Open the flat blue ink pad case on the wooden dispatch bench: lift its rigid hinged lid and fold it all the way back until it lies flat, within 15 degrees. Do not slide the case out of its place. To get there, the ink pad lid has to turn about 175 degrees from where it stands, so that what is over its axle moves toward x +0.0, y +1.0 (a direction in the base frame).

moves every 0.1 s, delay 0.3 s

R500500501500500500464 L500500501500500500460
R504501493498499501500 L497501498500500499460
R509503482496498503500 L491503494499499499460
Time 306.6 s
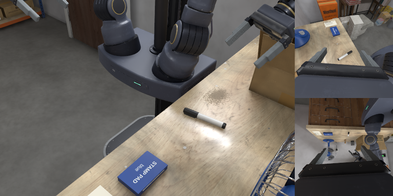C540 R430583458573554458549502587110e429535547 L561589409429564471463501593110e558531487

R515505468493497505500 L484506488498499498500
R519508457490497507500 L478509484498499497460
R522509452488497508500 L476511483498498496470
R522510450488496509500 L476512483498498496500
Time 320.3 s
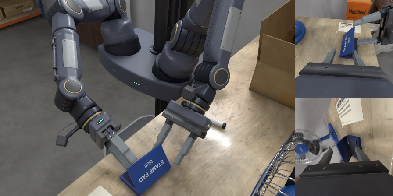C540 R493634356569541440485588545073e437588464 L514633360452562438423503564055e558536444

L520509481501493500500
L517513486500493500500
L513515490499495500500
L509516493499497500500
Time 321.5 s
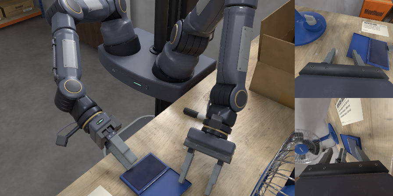C540 R493634356569542440485588545073e437588464 L529643346462563432414503551055e559542431

hold
R499494503501499501500 L500490503500502500500
R496483506502499502537 L500481505500504500540
R488470511502500503500 L500472511500506500540
R480466517503500504500 L500468517499507500540
R474467522504500504500 L501467524500508500540
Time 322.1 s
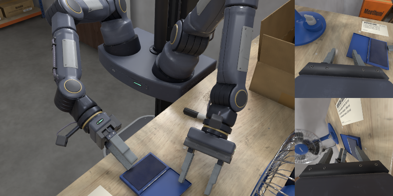C540 R493632356569543442484588546074e437585465 L529640346461563433415503552055e560540434

R472472523504500503500 L502471527500508500540
R474478522503500503500 L502478526500507500540
R477483519503500503500 L502483524500506500527
R483488515502500502500 L501488519500504500500
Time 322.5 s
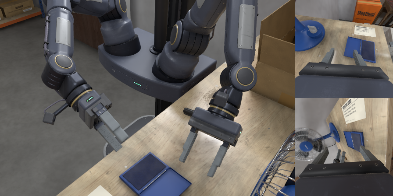C540 R486620362567548443480585549109e434574471 L529629352455563436420503560069e560536445

R489492510501500501500 L501492512500503500500
R495496506501500501500 L500496506
L500498503
L500499502
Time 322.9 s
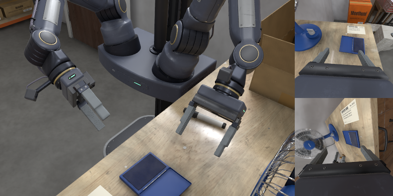C540 R476613370565553445477582553110e430565479 L530621362450563440425504566099e560532456

hold
hold
hold
hold
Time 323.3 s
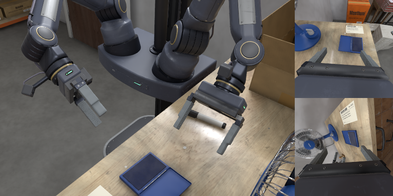C540 R475612371564554446477581554110e430564480 L530620363449563441426503568110e560532457

hold
hold
hold
hold
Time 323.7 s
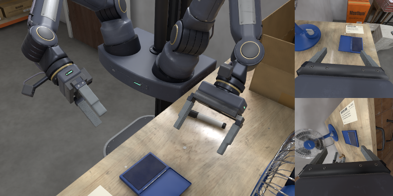C540 R475612371564554446477581553110e430564480 L530620363449563441426503568110e560532457

hold
hold
hold
hold
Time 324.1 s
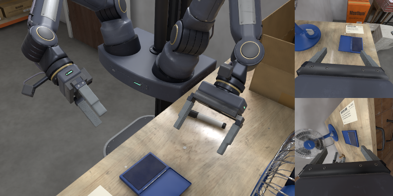C540 R475612371564554446477581553110e430564480 L530620363449563441426503568110e560532457

done
